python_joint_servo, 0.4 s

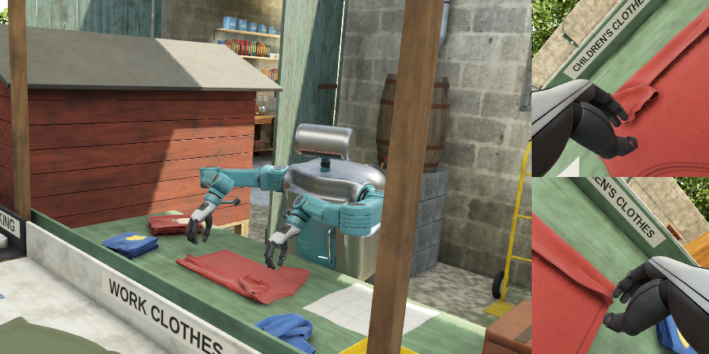R joints 92 62 -74 129 54 -81 65, 523 -233 80, 2 0 -100, 100 3 2, 27, tips 15 26 124, 21 67 125, 4 69 125. L joints 110 26 -97 139 52 -101 114, 436 72 67, 7 0 -100, -100 -4 -7, 29, tips 15 -25 124, 21 -68 126, 4 -68 125. Torso joints 169. Base. Camera 1667 1258 718, -68 -70 -20, -72 69 6
right.servo_j([1.614, 1.076, -1.283, 2.256, 0.943, -1.420, 1.136])
right.gripper.move(0.027)
right.move_thumb(0.015, 0.026, 0.124)
right.move_index(0.021, 0.067, 0.125)
right.move_middle(0.004, 0.069, 0.125)
left.servo_j([1.928, 0.460, -1.696, 2.424, 0.907, -1.757, 1.982])
left.gripper.move(0.029)
left.move_thumb(0.015, -0.025, 0.124)
left.move_index(0.021, -0.068, 0.126)
left.move_middle(0.004, -0.068, 0.125)
torso.move(0.169)
base.move(0.000, 0.000, 0.000)

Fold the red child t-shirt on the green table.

right.servo_j([1.612, 1.069, -1.284, 2.237, 0.959, -1.420, 1.125])
right.gripper.move(0.029)
right.move_thumb(0.015, 0.025, 0.124)
right.move_index(0.021, 0.068, 0.125)
left.servo_j([1.942, 0.498, -1.640, 2.423, 1.017, -1.733, 1.931])
left.gripper.move(0.032)
left.move_thumb(0.015, -0.023, 0.125)
left.move_index(0.021, -0.070, 0.126)
left.move_middle(0.004, -0.070, 0.125)
